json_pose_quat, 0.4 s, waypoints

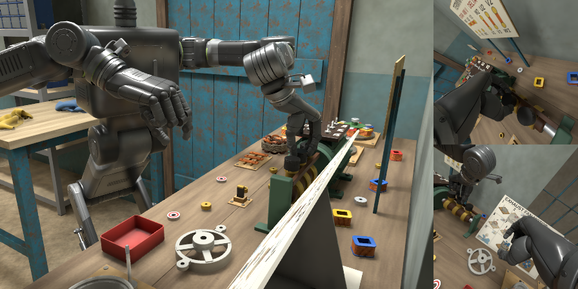R 513 -153 240, 19 28 -94, 82 48 31, 15, tips 15 26 124, 15 68 125, 6 43 74, -10 41 66, -21 39 60. L 561 154 158, 0 0 -100, -14 -99 0, 24, tips 15 -26 124, 24 -64 125, 7 -66 125, -10 -42 56, -22 -41 51. Camera 1002 -451 414, -74 60 -32, 63 78 1
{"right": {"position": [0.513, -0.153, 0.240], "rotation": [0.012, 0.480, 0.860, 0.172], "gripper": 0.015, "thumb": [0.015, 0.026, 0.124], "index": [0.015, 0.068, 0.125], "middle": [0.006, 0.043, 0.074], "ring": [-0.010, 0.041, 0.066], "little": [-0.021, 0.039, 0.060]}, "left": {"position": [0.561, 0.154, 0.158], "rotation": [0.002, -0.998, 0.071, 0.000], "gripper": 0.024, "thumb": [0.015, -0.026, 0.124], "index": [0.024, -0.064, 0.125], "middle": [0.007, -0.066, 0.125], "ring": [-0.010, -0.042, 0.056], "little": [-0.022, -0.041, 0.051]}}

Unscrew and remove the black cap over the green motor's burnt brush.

{"right": {"thumb": [0.016, 0.025, 0.125], "index": [0.015, 0.069, 0.125], "middle": [0.006, 0.043, 0.075]}, "left": {"position": [0.560, 0.153, 0.158], "rotation": [0.002, -0.995, 0.095, 0.002], "gripper": 0.011, "thumb": [0.015, -0.027, 0.124], "index": [0.024, -0.064, 0.124], "middle": [0.007, -0.065, 0.125], "ring": [-0.011, -0.042, 0.056], "little": [-0.021, -0.041, 0.051]}}
